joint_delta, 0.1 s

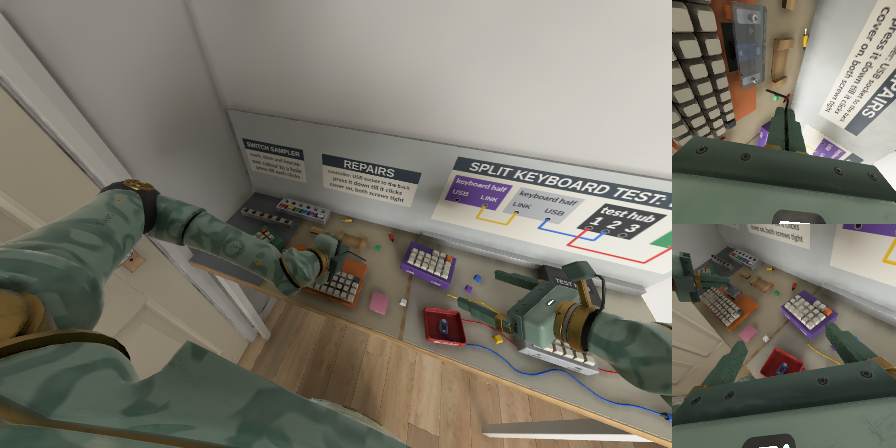R joints 14 59 -28 128 -130 50 -21, 422 -178 174, 51 64 -58, 78 -62 0, 110. L joints 70 47 -111 122 11 -71 33, 463 136 104, 79 -26 -55, 56 -6 83, 2. Torso joints 413. Base. Head 21 47. Camera 116 28 598, 64 24 -73, 36 -93 0

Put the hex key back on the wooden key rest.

L477497551479549519627498 B500500500 E500500
